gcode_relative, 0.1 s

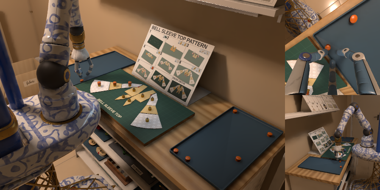R 322 316 49, 0 0 -100, 87 50 0, 28, tips 0 -22 147, 19 11 146, -19 11 146. Base. Camera -207 -798 693, 54 63 -55, 76 -65 0

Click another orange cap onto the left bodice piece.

G91 G1 X0.9 Y1.0 Z-4.9 A0.0 B0.0 C0.0 S28.0
